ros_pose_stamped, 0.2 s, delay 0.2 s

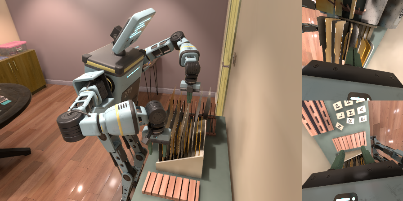R 419 -416 1074, 0 1 -100, -99 -10 0, 50. L 458 41 1085, -3 -3 -100, 100 9 -3, 1. Base. Camera 647 -994 1686, -34 80 -49, 93 36 -5
right_pose: {position: {x: 0.4191, y: -0.4156, z: 1.0745}, orientation: {x: -0.743, y: 0.669, z: 0.002, w: 0.005}}
right_gripper: {position: 0.0501}
left_pose: {position: {x: 0.4584, y: 0.0415, z: 1.0855}, orientation: {x: 0.673, y: 0.740, z: -0.021, w: 0.001}}
left_gripper: {position: 0.0008}
base: {forward: 0.0000, left: 0.0000, turn_left: 0.000}

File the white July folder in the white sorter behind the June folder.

right_pose: {position: {x: 0.4194, y: -0.4157, z: 1.0754}, orientation: {x: -0.743, y: 0.669, z: 0.002, w: 0.006}}
left_pose: {position: {x: 0.4584, y: 0.0415, z: 1.0784}, orientation: {x: 0.673, y: 0.740, z: -0.021, w: 0.001}}
left_gripper: {position: 0.0000}
